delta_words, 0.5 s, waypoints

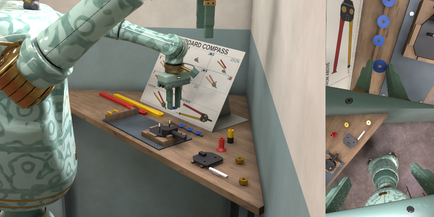R 100 217 1173, 0 100 0, 8 0 -100, 110. L 41 582 1655, 0 100 0, -77 1 -64, 25. Base. Camera 662, 0 34 94, 100 0 0

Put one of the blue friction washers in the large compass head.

R right 1 down 1 L left 12 up 8 near 100 tipaway 0 close 7 B500500500
